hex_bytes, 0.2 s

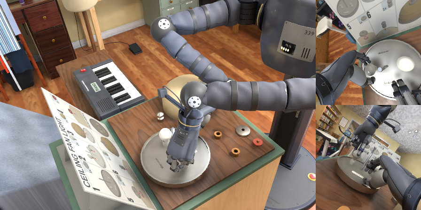R 36 717 618, -48 73 -48, -60 -67 -43, 18, tips 15 31 124, 23 64 125, 6 64 125, -10 40 66, -21 39 60. L 14 685 516, 21 95 25, 61 -33 72, 47, tips 14 -16 124, 24 -78 126, 6 -78 126, -10 -41 60, -22 -40 54. Camera 778, -6 67 74, 100 9 0

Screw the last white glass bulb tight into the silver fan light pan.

7FF8008008008008009488008008008008008008008008008008008008008008007F38038017FC9B031284E80B7ED80080181A80080081B800801802824804805822
